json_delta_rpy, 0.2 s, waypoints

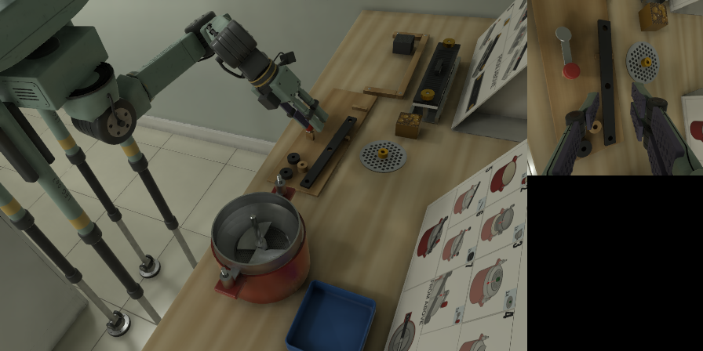R 689 108 116, 51 15 -84, 84 -32 45, 40. Base. Camera 912 -608 728, -32 62 -71, 94 30 -16

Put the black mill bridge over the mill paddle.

{"arm": {"position": {"x": 15.7, "y": 3.7, "z": -14.0}, "rotation": {"roll": -0.6, "pitch": 8.8, "yaw": 0.5}}, "base": {"forward": 0.1, "left": 0.1, "turn_left": 0.0}}
